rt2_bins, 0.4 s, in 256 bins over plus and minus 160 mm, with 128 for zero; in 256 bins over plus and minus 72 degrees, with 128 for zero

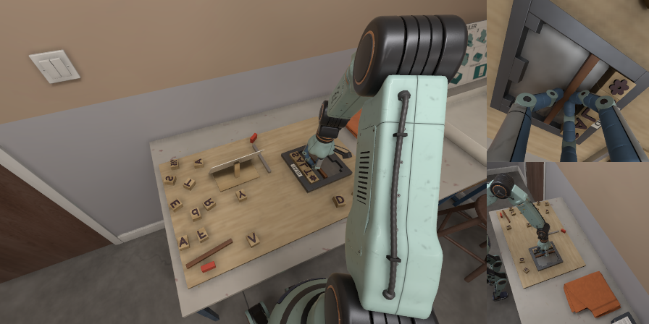R 411 -279 36, 4 -5 -100, -2 100 -5, 8, tips 0 -16 146, 6 7 143, -7 7 144. Base. Camera 41 180 711, 56 -25 -79, -40 -92 0

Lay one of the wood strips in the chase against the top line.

0 129 128 127 128 128 128 255 128 127 129 129 129 129 126 129 129 128 128 128
